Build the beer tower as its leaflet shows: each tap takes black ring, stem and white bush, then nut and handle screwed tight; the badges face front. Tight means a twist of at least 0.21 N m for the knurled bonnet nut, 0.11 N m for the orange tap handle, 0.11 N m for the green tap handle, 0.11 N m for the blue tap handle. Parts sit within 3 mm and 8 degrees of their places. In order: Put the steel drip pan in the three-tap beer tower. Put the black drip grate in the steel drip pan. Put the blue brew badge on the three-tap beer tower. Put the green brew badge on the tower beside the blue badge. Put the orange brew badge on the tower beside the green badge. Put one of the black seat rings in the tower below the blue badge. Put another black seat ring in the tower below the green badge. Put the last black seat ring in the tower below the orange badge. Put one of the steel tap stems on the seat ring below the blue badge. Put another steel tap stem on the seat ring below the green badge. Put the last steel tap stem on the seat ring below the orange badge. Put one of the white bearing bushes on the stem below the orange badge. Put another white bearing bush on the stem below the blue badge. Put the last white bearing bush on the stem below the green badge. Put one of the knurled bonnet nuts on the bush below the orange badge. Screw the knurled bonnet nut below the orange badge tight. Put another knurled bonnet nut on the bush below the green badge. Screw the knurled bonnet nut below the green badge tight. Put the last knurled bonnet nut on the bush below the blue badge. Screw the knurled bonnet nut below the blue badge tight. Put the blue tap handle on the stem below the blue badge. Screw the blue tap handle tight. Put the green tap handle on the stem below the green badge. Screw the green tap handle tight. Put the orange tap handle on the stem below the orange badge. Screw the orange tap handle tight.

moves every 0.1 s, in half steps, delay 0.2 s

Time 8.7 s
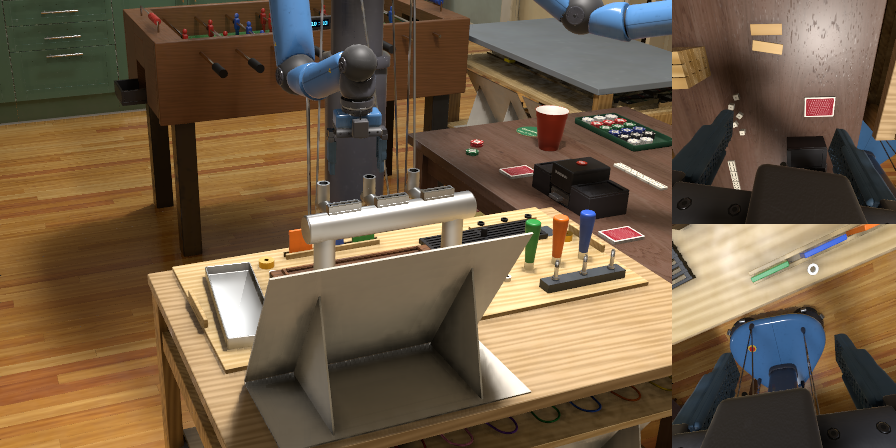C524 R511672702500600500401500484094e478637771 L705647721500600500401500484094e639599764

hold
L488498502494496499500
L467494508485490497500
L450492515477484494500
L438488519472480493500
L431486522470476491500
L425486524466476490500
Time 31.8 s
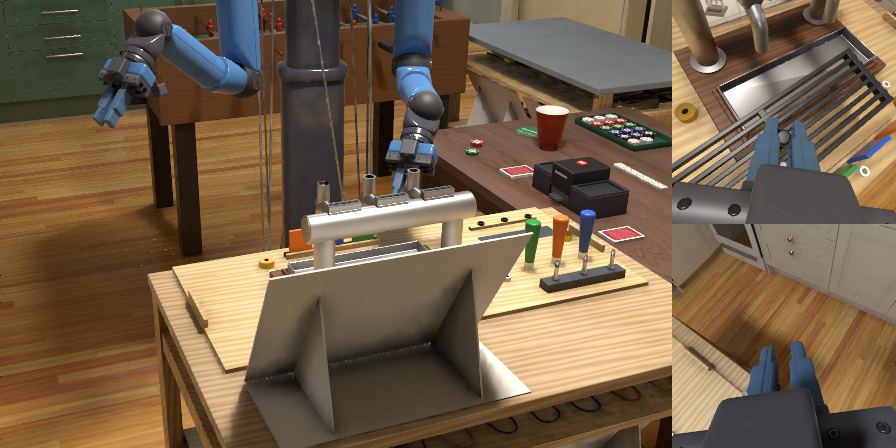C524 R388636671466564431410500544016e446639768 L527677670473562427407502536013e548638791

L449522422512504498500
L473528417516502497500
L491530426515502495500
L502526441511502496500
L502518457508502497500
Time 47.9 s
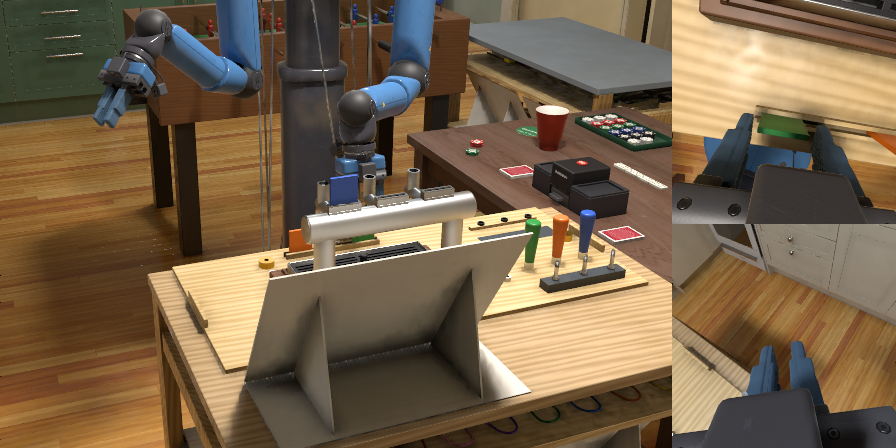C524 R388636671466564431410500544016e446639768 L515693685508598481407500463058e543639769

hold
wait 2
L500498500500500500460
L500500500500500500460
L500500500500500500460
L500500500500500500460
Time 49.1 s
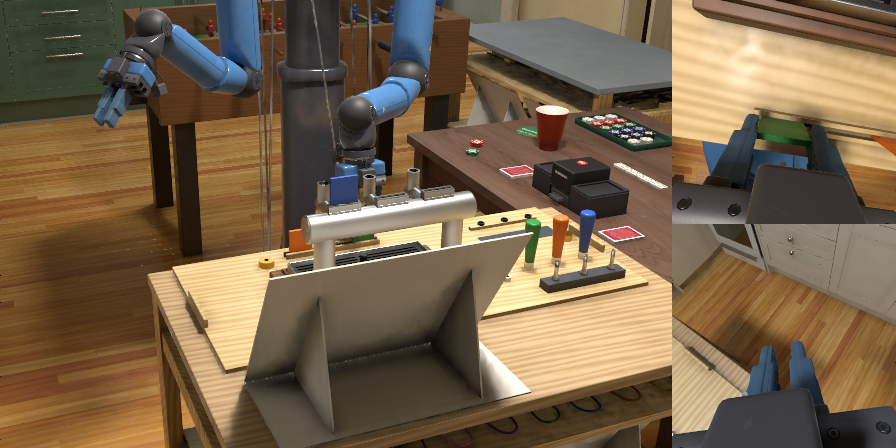C524 R388636671466564431410500544016e446639768 L515694685508598481407500463049e543639769

L508436474496500501500
L511426459494500501500
L514418451494502501500
L515414447494502501500
L513414447492500501500
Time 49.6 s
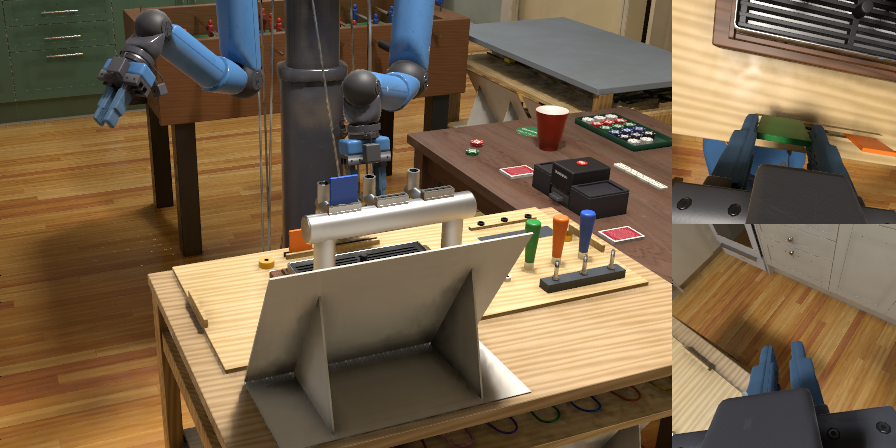C524 R388636671466564431410500544016e446639768 L518676677506597477407497464049e541638763

L513414447492500499500
L515412447492502499500
L515412447494502501500
L513414445494500501500
L511420439
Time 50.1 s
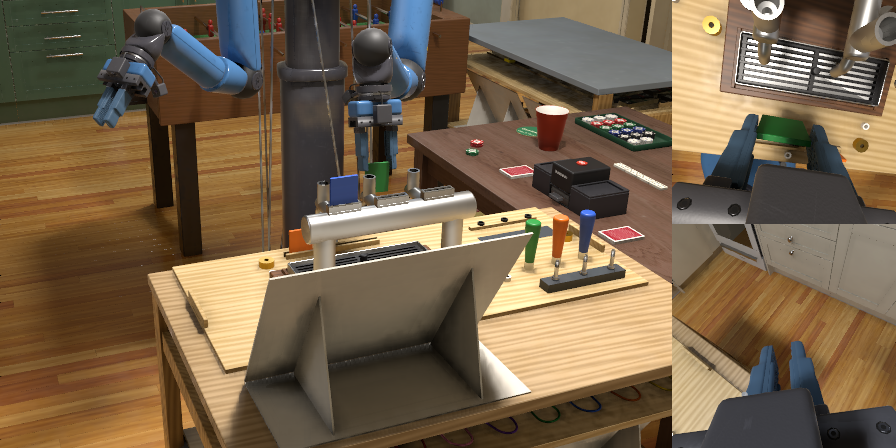C524 R387636671466564431410500544016e446639768 L521652662505595470407494465049e538633747

L510426433498500500500
L507438424500500500500
L503454416506500499500
L500472409510498498500
L499490405512498498500
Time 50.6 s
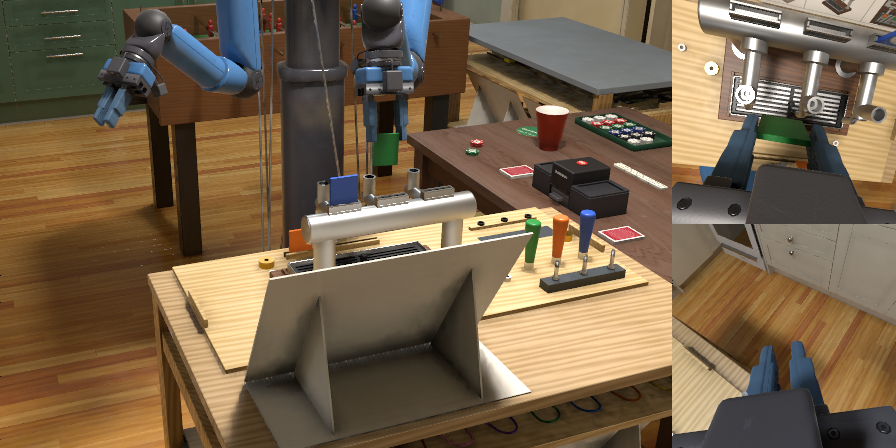C524 R388636671466564431410500544016e446639768 L524634642505596471407495465049e535621725

L500502409512498498500
L502512420508500499500
L505516438502500500500
L506514456500500500500
L503510471
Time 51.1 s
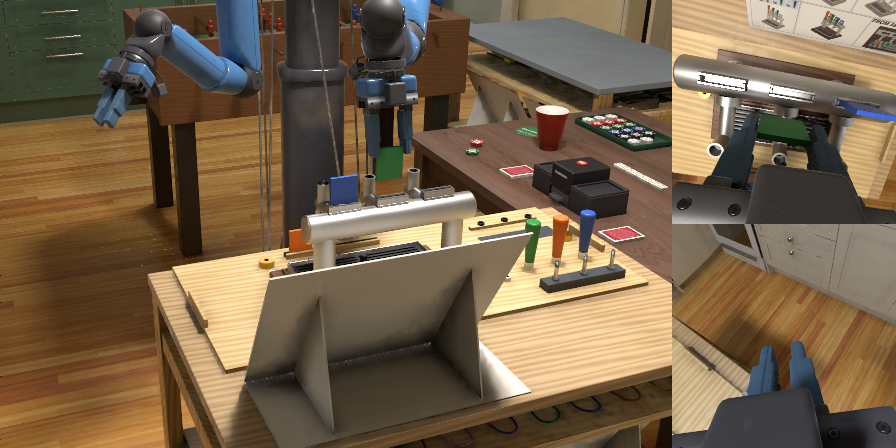C524 R387636671466564431410500544016e446639768 L524634619508598481407500463049e533602706

L501506484500500500500
L501504492
L499502496
L500502498
hold
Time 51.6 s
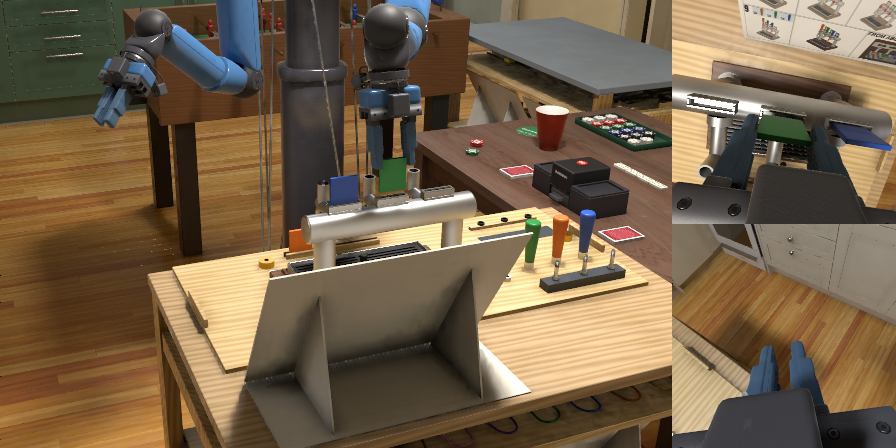C524 R388636671466564431410500544016e446639768 L525636615508598481407500463049e534597703

hold
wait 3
L500502502
L500508502
L500510500
L498510500
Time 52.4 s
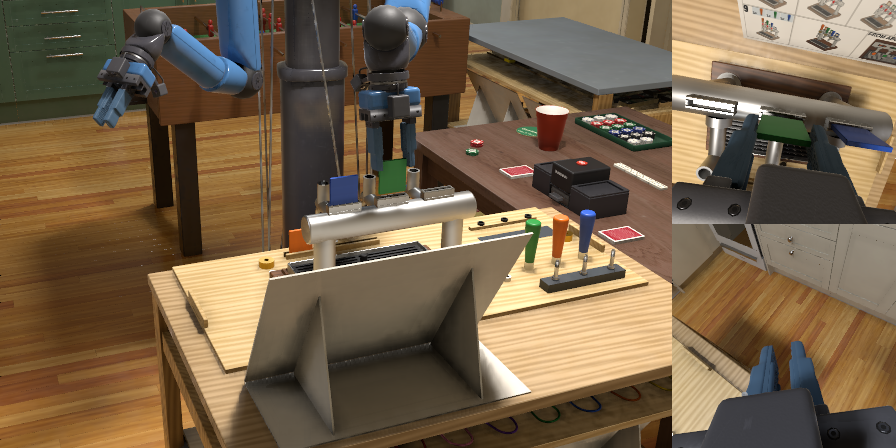C524 R387636671466564431410500544016e446639768 L525637615508598481407500463049e534597703

L498510500
L500510502
L500510502
L500510500
L500508500
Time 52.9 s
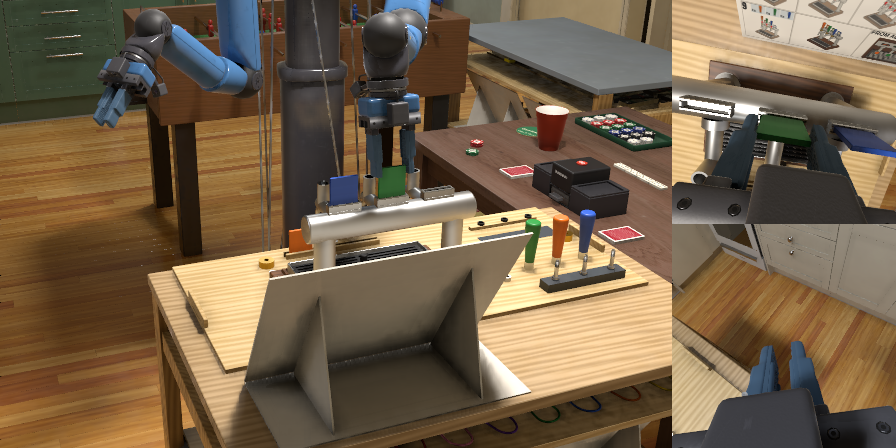C524 R387636671466564431410500544016e446639768 L524640615508598481407500463049e534598703

hold
hold
L500502500500500500510
L500502500500498500509
hold
hold
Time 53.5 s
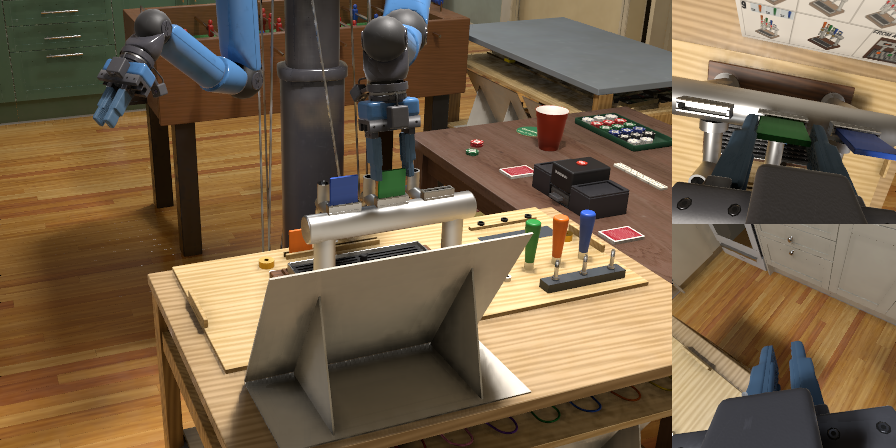C524 R387636671466564431410500544016e446639768 L524641615508598481407500463054e534598703

L499496506
L495490517
L489486528
L486482535
L481492544
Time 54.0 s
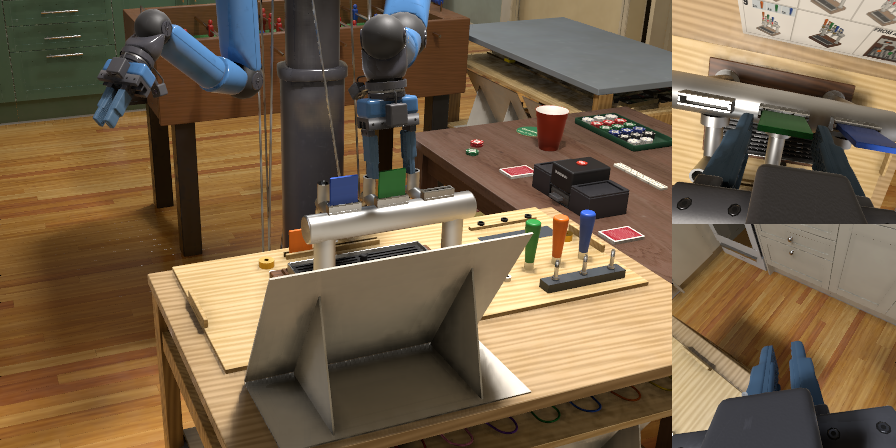C524 R388636671466564431410500544016e446639768 L523640618508598481407500462058e533601706

L477512555
L471530566502500502500
L467536575
L463540580504502501500
L461544578
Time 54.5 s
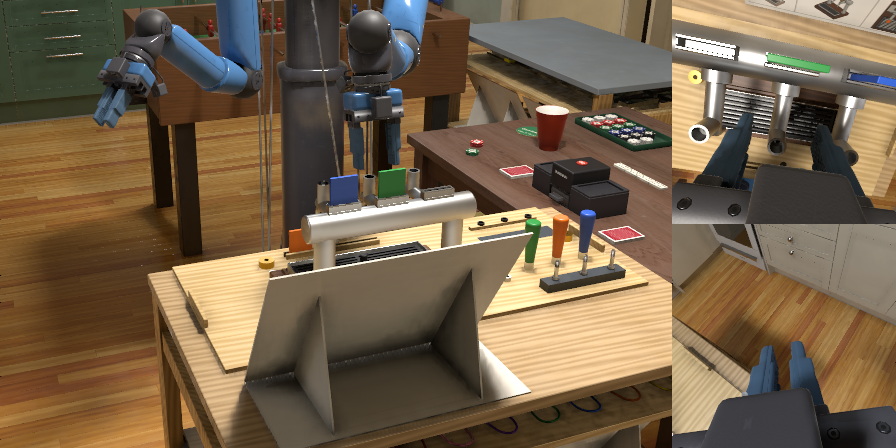C524 R388636671466564431410500544016e446639768 L516644634507598481407499462058e531614718

L455550569506500501500
L451558557511498504500
L450564550511500504500
L449568546511500504500
L449570546511500504500
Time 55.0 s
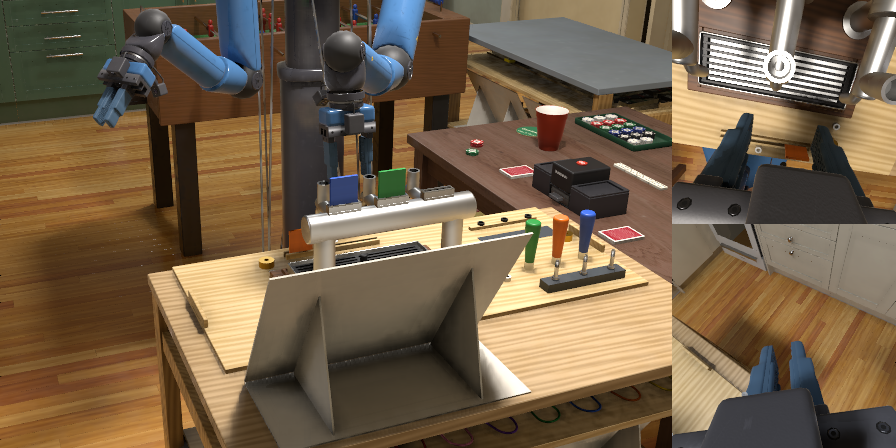C524 R387636671466564431410500544016e446639768 L504658652505599488407500463058e528623731

L452568547509500505500
L452568549507500505500
L452566547507500505500
L455564545507500503500
L460554538507500503500
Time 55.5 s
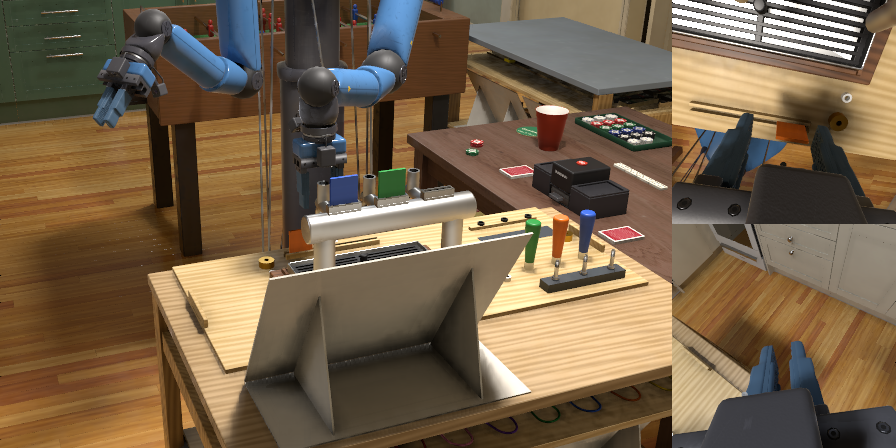C524 R388636671466564431410500544016e446639768 L490678665502600496407500463058e526627738

L469542530
L480530522502500502500
L488518512
L495506505
hold
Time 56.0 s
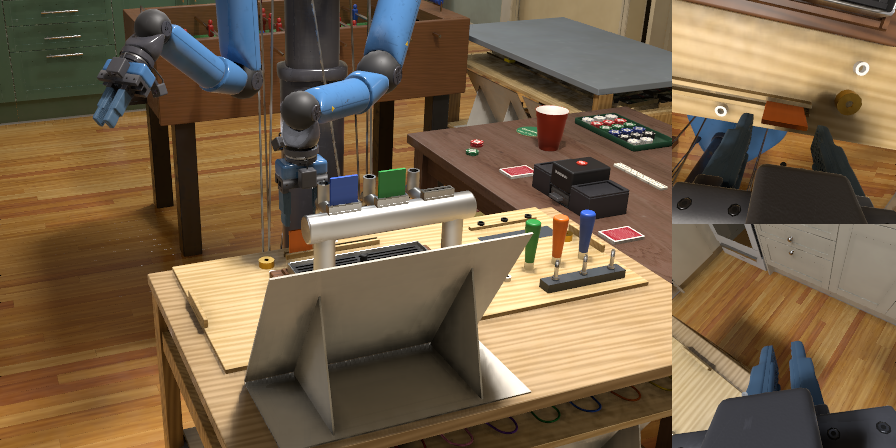C524 R387636671466564431410500544016e446639768 L483688672500600500407500462058e524628741

hold
hold
L500508500
L500518500
L500522500
L500520500
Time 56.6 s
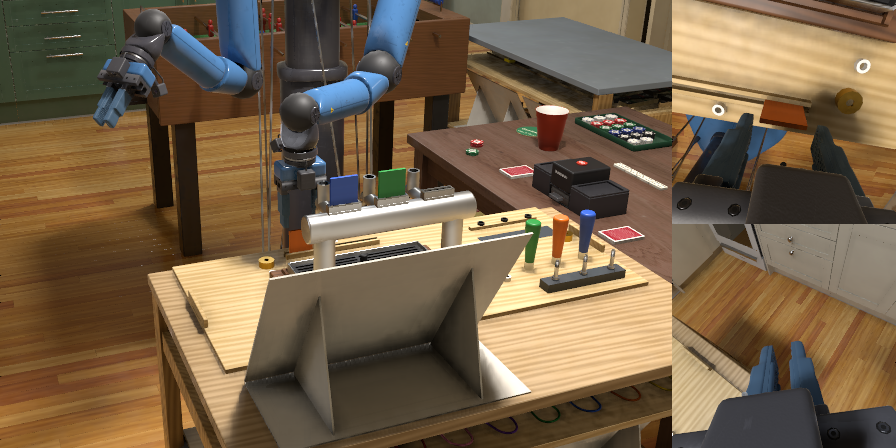C524 R387636671466564431410500544016e446639768 L483690672500600500407500462058e524628741

L500520500
L500518500
L500510502
hold
L500500500
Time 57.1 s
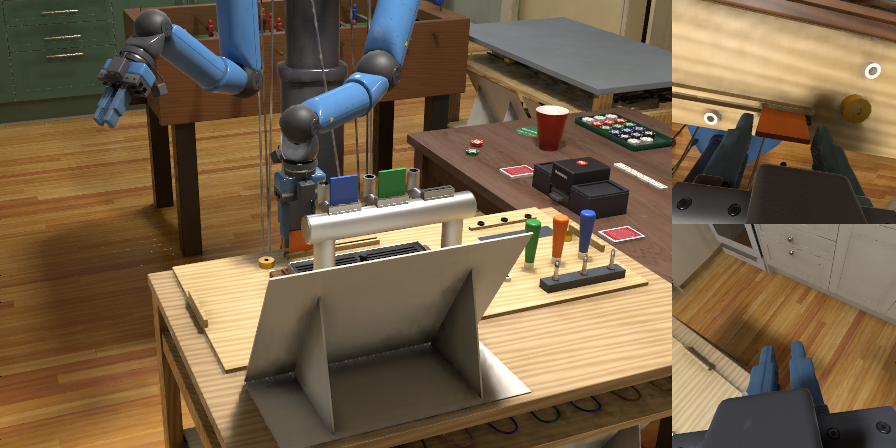C524 R387636671466564431410500544016e446639768 L483695672500600500407500462058e524628740

hold
L500500500500500500460
L500500500500500500460
L500498500500500500460
L500498500500500500460
L500496500500500500490
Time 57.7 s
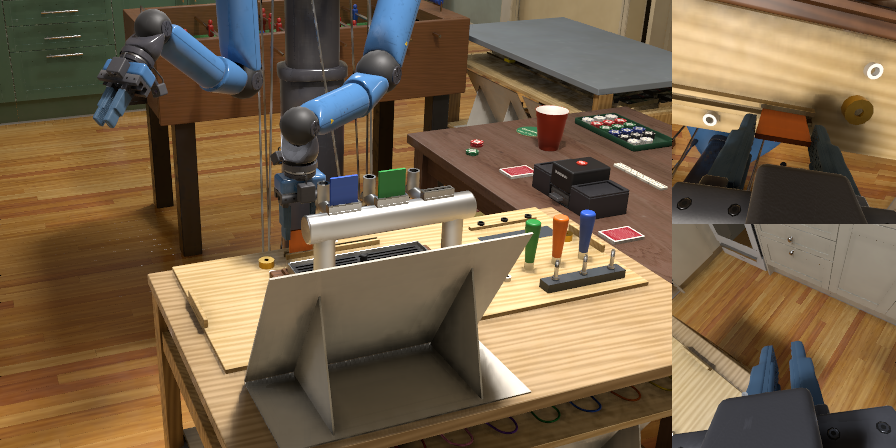C524 R387636671466564431410500544016e446639768 L483695672500600500407500462049e524628740

L500476500500500500490
L504454499500500500490
L521440490496502501500
L537432477491502504500
L547422469487500504500
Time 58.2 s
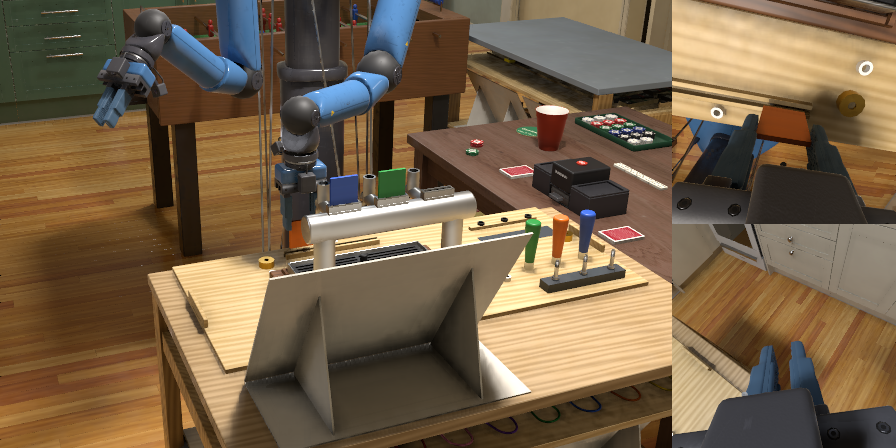C524 R387636671466564431410500544016e446639768 L484687671500600498407499463049e525629741

L553416468484500503500
L555412466484500503500
L555412466484500503500
L553412466484502503500
L553412466484502503500
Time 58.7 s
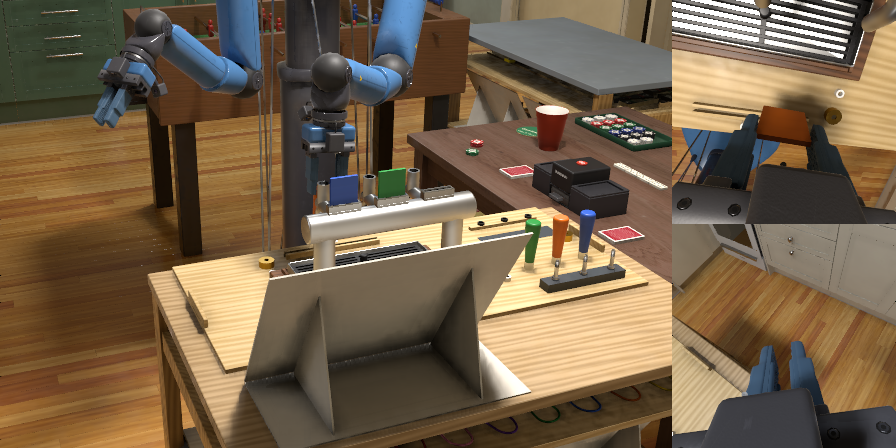C524 R388636671466564431410500544016e446639768 L498663662495599484407490464049e531630742

L555412464484500503500
L556416460486500502500
L559422453490502500500
L562432446
L563450434502498498500
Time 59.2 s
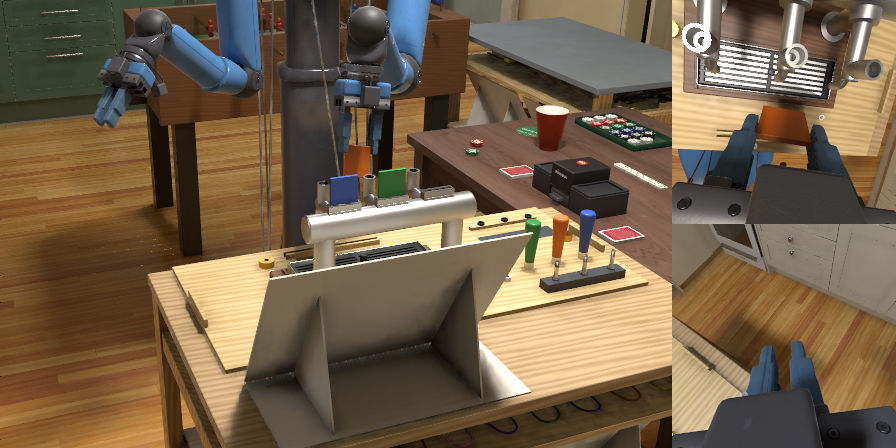C524 R388636671466564431410500544016e446639768 L514640652492595471407483468049e535627734

L566470425509498494500
L572488426517498493500
L575500432523496494500
L569508443526496495500
L561512455524498496500
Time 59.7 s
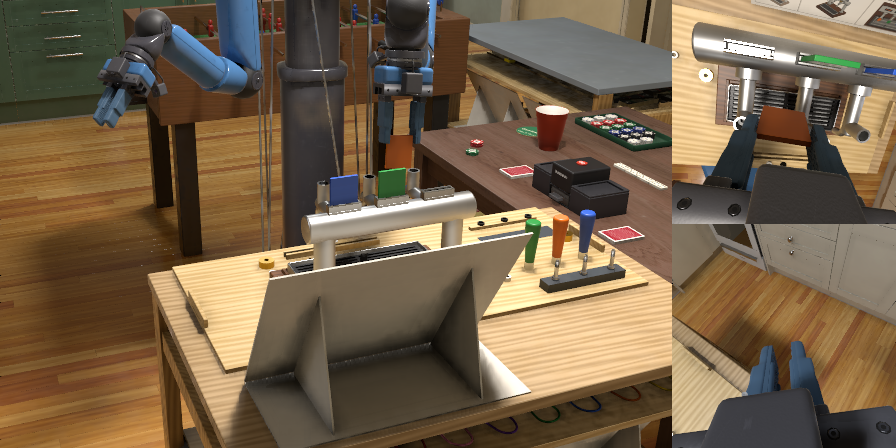C524 R387636671466564431410500544016e446639768 L533633632497598483407491464049e541612713

L547512469518500497500
L533510480514500498500
L520506488508500499500
L511502492504500499500
hold
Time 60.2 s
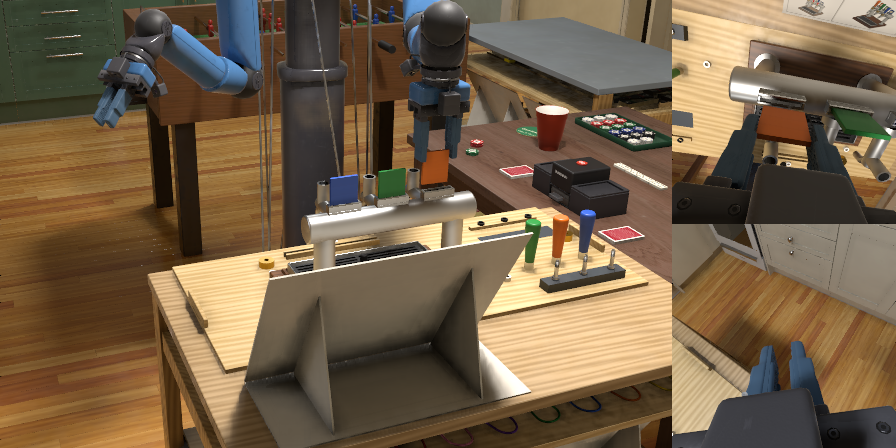C524 R388636671466564431410500544016e446639768 L545636624499600499407499463049e546598702

L502500498
hold
hold
hold
L500502502
L500506502
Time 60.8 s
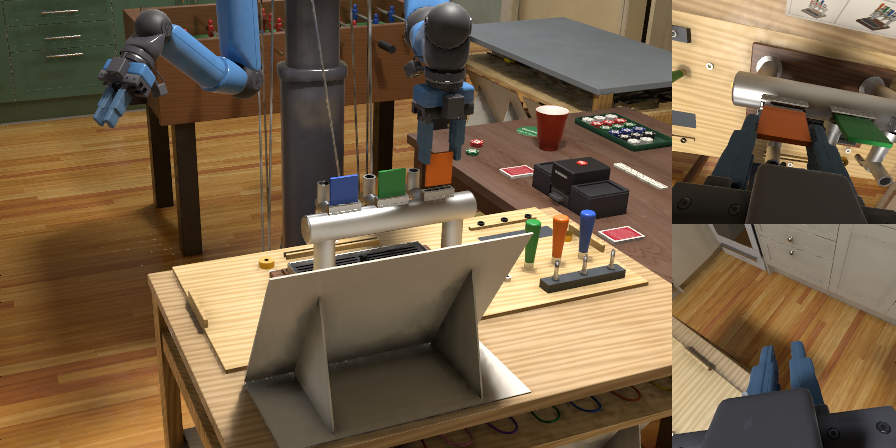C524 R388636671466564431410500544016e446639768 L545636623500600500407500463049e546596701

L500508500
L500510500500498500500
L500510500
L500510500
L500510500
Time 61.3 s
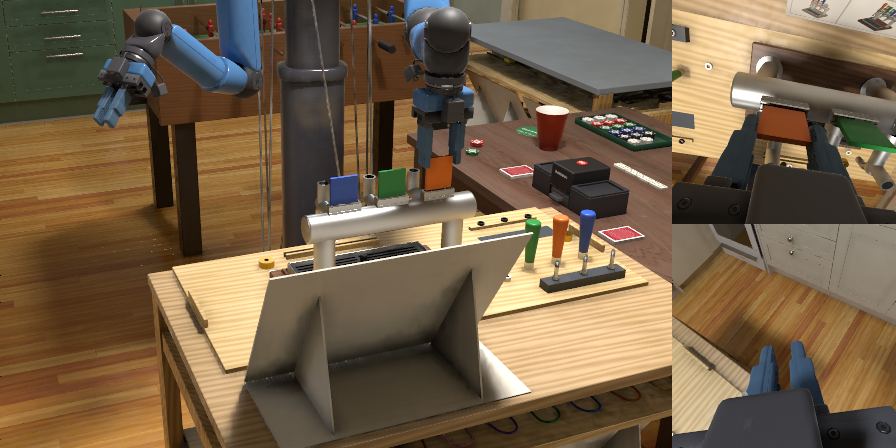C524 R388636671466564431410500544016e446639768 L545639623500600500407500462049e546597701

L498510500
L498510500
L500506500
hold
hold
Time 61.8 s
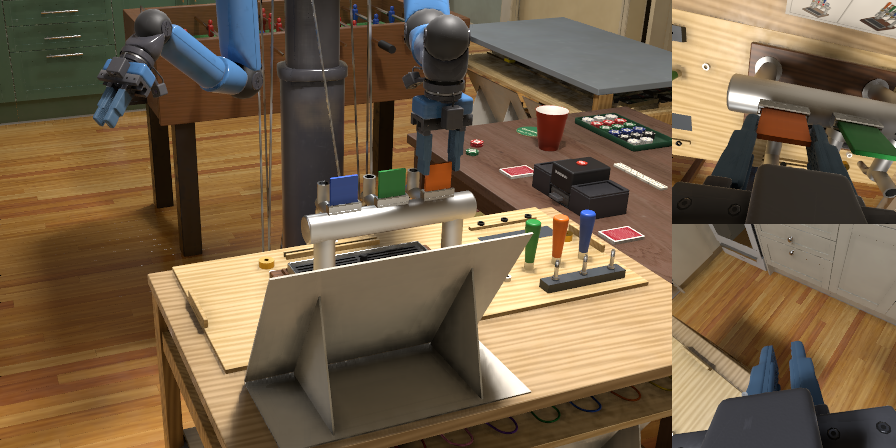C524 R387636671466564431410500544016e446639768 L545641623500600500407500462049e546597702

L500500502500500500510
L500500502500500500509
L500500500
hold
L497496507
L493490518
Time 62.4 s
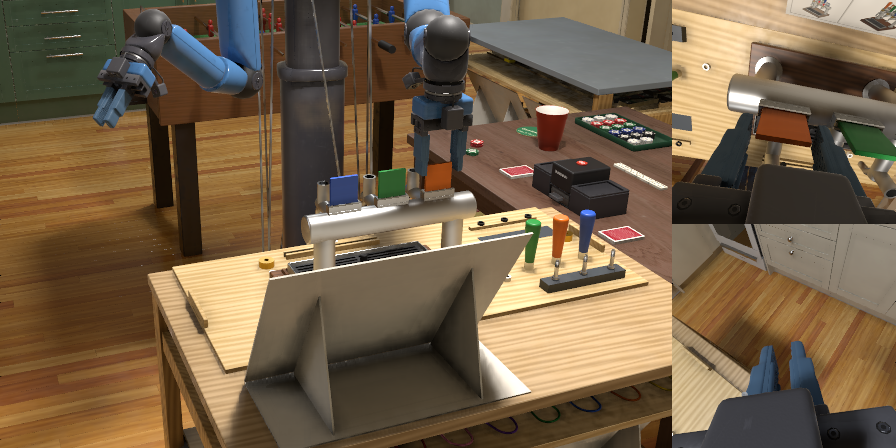C524 R388636671466564431410500544016e446639768 L545641623500600500407500462058e546598702

L488486526
L486484533
L499496539496500499500
L522518545486500499500
L540536554477502498500
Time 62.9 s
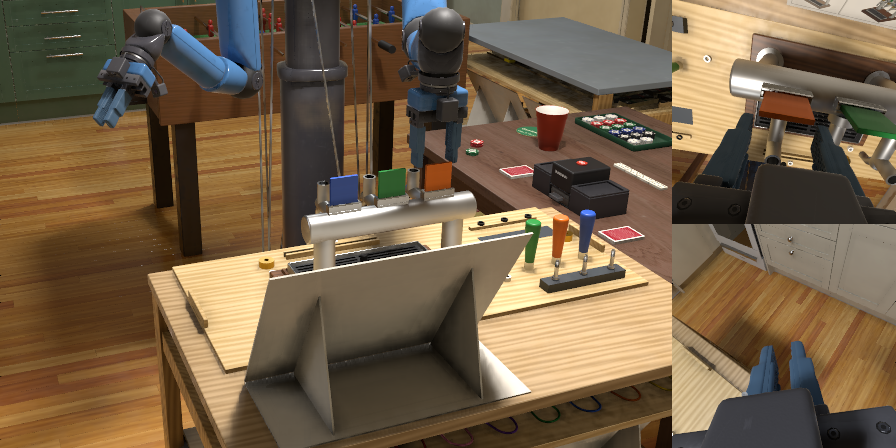C524 R387636671466564431410500544016e446639768 L543638630500600499407499462058e545605708

L550546562473502499500
L552548566477502498500
L549548569483502497500
L543548572489504496500
L542548576497504496500
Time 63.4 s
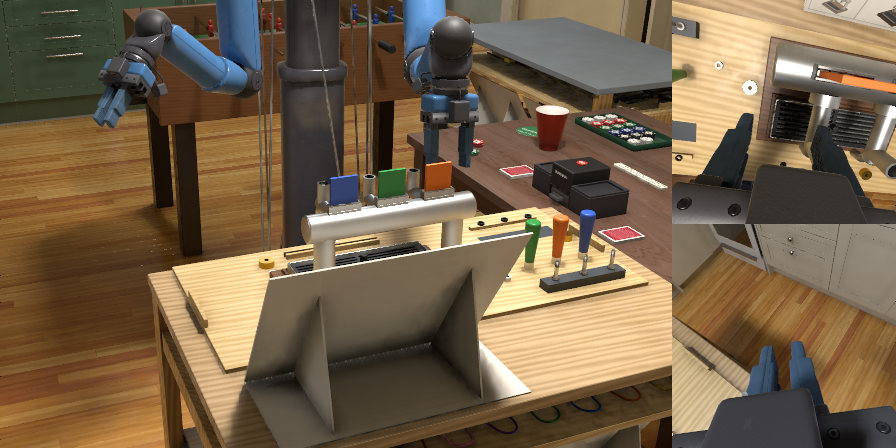C524 R388635671466564431410500544016e446639768 L555649645501598479407493464058e550627733

L540548576501504496500
L538550578506506497500
L536552579508506497500
L534554577508506499500
L532558578510508498500
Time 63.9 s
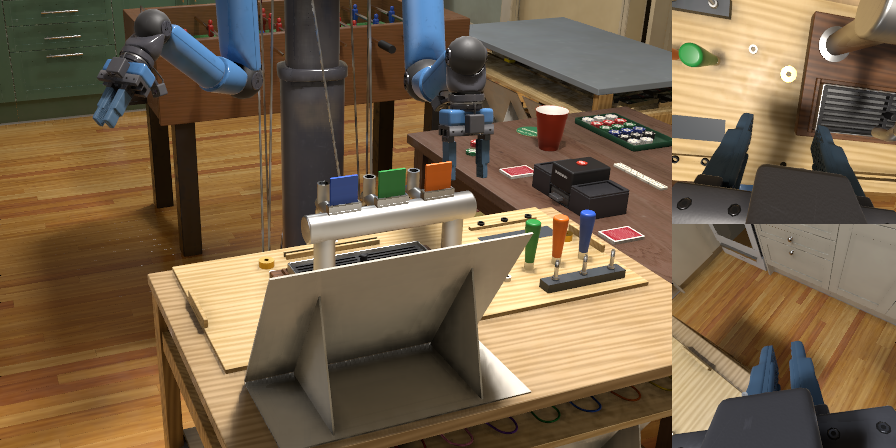C524 R387636671466564431410500544016e446639768 L566662667503597477405496469058e551636755

L530560576512510500500
L527562574512510500500
L525566573512510500500
L523568571513510502500
L523568571514510501500
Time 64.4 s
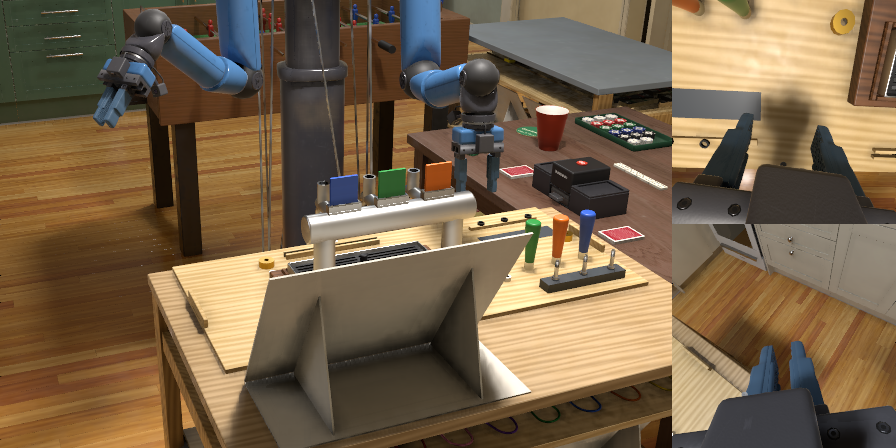C524 R388636671466564431410500544016e446639768 L574679688502599486403499477058e549639771

L522562567512510500500
L519554560510510500500
L514542546510508500500
L510528531
L505516517504502499500
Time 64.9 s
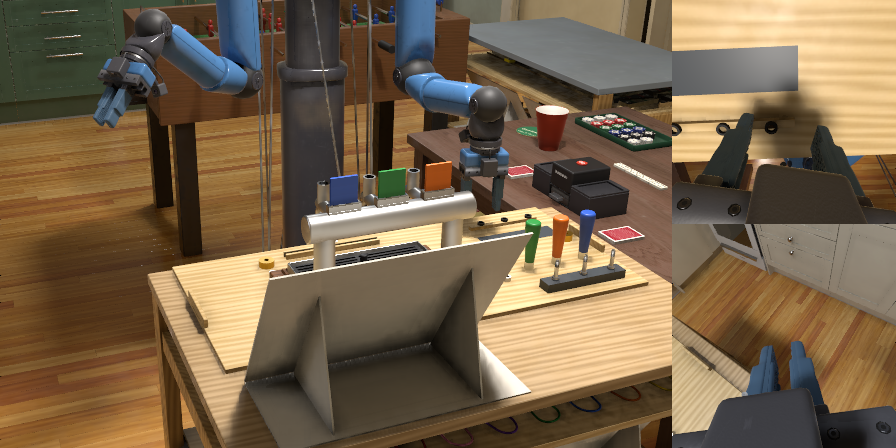C524 R388636671466564431410500544016e446639768 L580696705500600498401499487058e546639779

hold
hold
L500500500
hold
L500504500500500500470
L500514500
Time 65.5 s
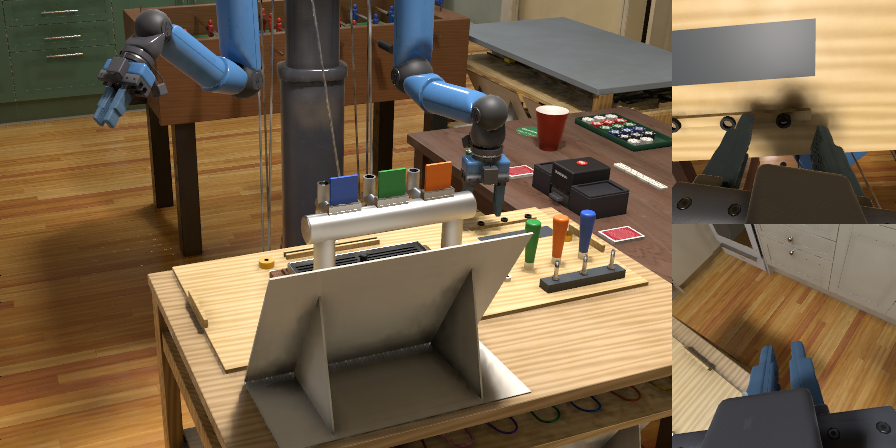C524 R388636671466564431410500544016e446639768 L581699709500600500401500488058e546639780

L502522500
L500522500
L500516500
hold
hold
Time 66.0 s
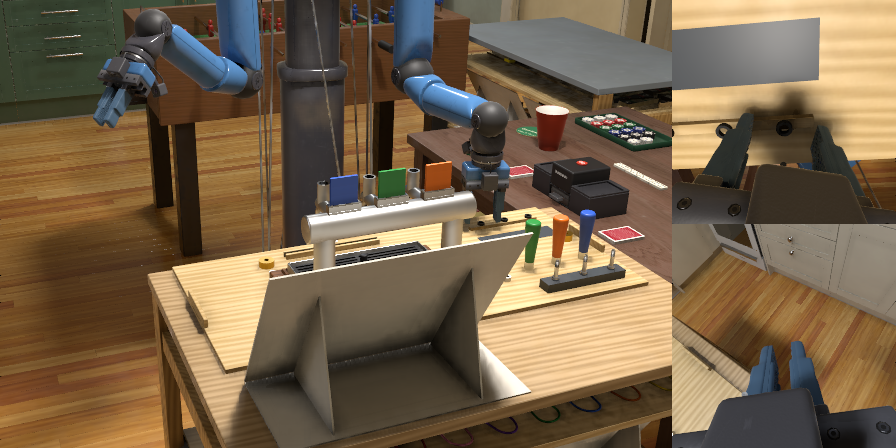C524 R388636671466564431410500544016e446639768 L581704709500600500401500488058e546639780

hold
hold
hold
hold
L500500500500500500472
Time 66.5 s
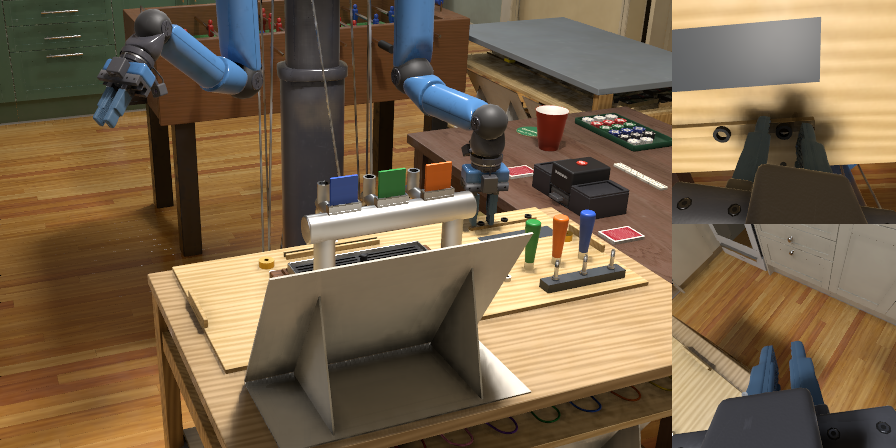C524 R388636671466564431410500544016e446639768 L581704709500600500401500488028e546639780

hold
hold
hold
L500492500
L500478500
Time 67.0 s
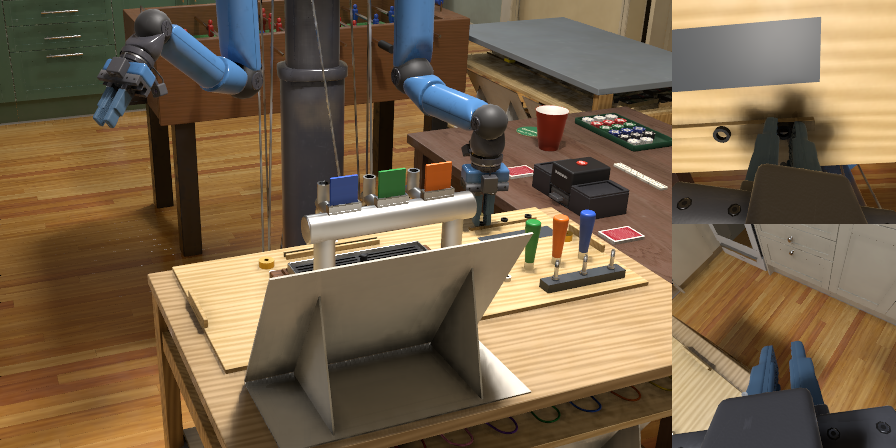C524 R388636671466564431410500544016e446639768 L581704709500600500401500488014e546639780

L490464490498500500500
L472452470492500499500
L459442454490498500500
L452434446488498500500
L449430440486498500500
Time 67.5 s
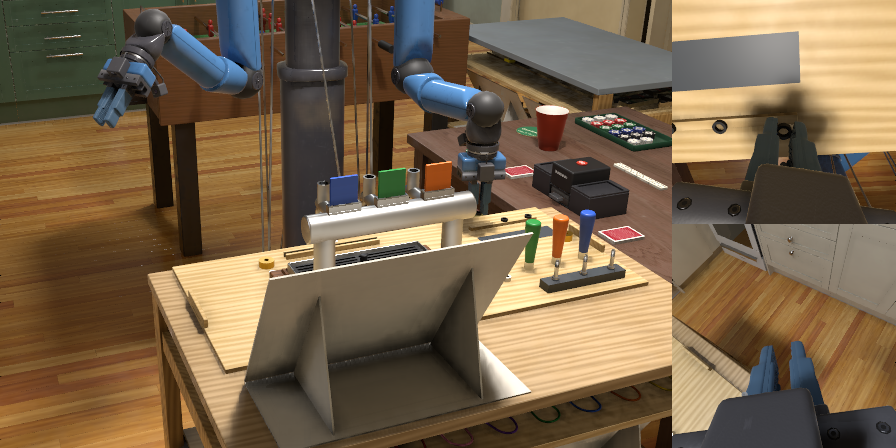C524 R388636671466564431410500544016e446639768 L576694703501600495401500488014e546639780

L449430440486498500500
L449430442486500500500
L449428442486500500500
L447430440488498502500
L444432439488498502500
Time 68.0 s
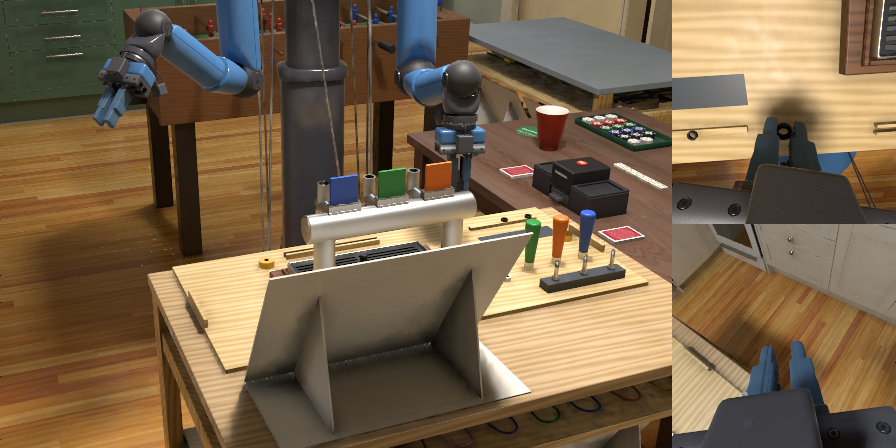C524 R388636671466564431410500544016e446639768 L562674687501598482401499486014e548639773

L442434439490498502500
L441438441492498503500
L437442440494500503500
L435446441497500505500
L433448441499498504500
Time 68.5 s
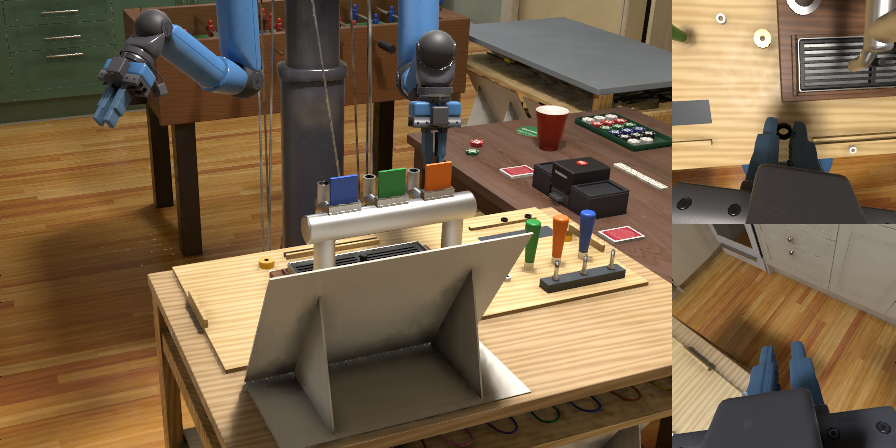C524 R388636671466564431410500544016e446639768 L545656670500597474401496485014e547637756

L430452439501498504500
L428458438503496506500
L426464438505494505500
L424472438509494503500
L424484438511492502500
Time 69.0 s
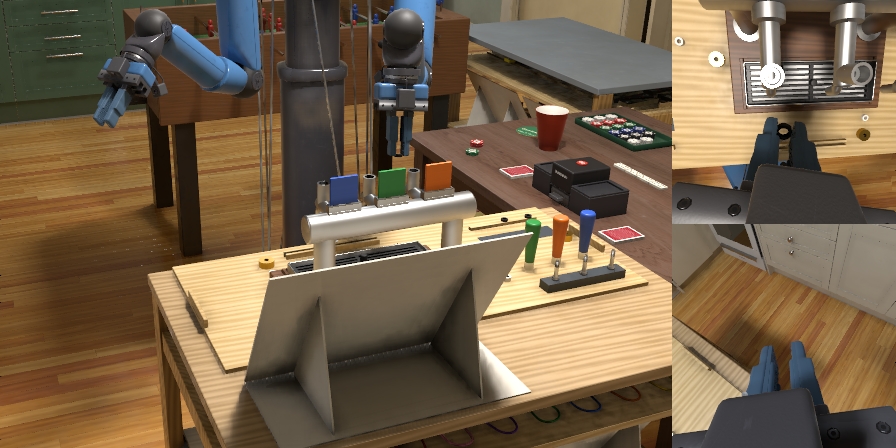C524 R388636671466564431410500544016e446639768 L526644653497597476402492481014e539628735

L424496438514488500500
L424508438516486499500
L427514442516486499500
L436516448516488499500
L450512460513490502500
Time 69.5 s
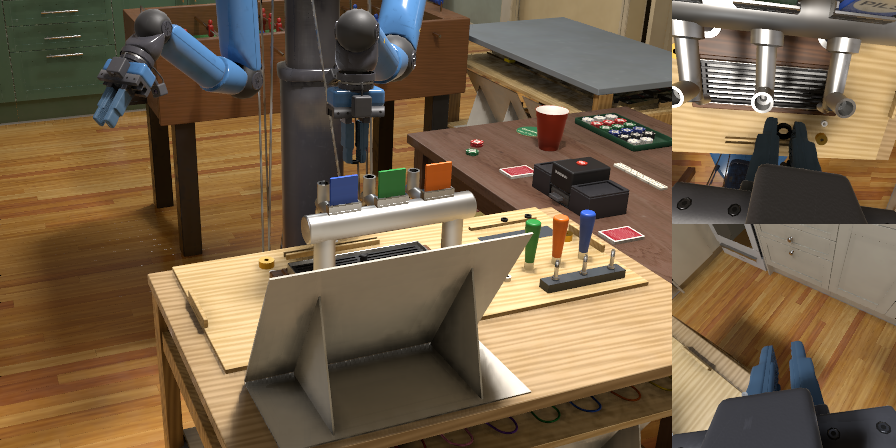C524 R387636671466564431410500544016e446639768 L504644636500600491405497470014e527610715

L464510472509492503500
L476508482506494501500
L488504490
L493500495
L498500498500500500500
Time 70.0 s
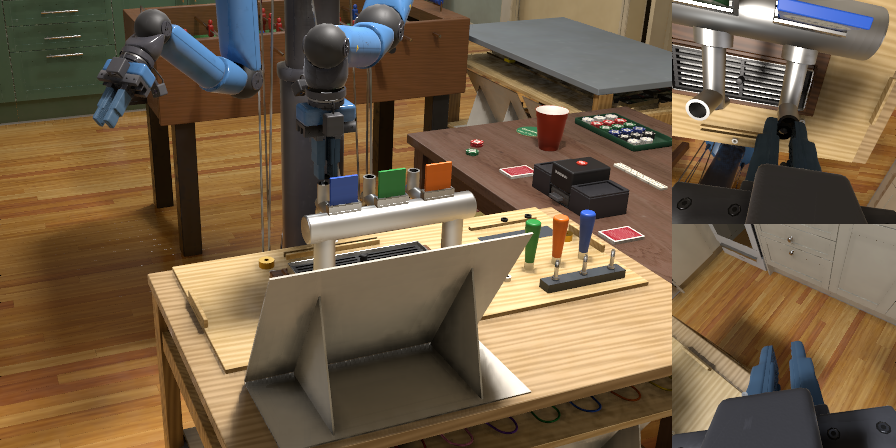C524 R387636671466564431410500544016e446639768 L495647629500600500407500463014e521595705

L500500498
hold
L500500500
hold
hold
L500502502
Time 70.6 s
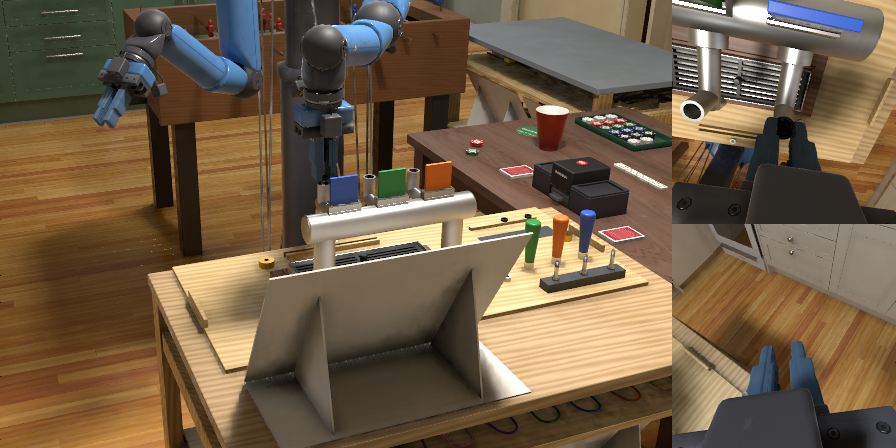C524 R388636671466564431410500544016e446639768 L495647629500600500407500463014e521594704

L500506502
L500508500
L498508500
L498506500
L500506502
hold
